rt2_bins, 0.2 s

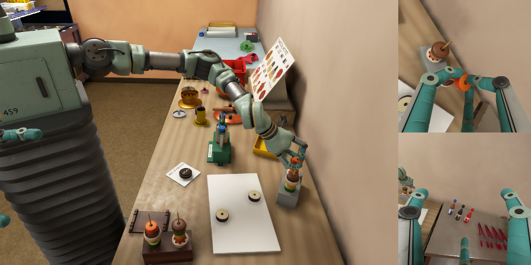R 499 -7 506, 63 77 -7, 76 -63 -14, 142, tips 0 -82 147, 71 41 147, -71 41 147. L 474 715 199, 38 59 -72, 38 60 70, 21, tips 0 13 141, 21 0 143, -21 -1 143. Base. Camera 886 129 764, -73 38 -57, 47 88 -2

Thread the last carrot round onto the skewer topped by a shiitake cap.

0 128 128 128 128 128 128 0 128 128 128 128 128 128 128 128 128 129 128 125 127 129 128 245 128 128 128 128 128 128 128 128 128 128 128 128
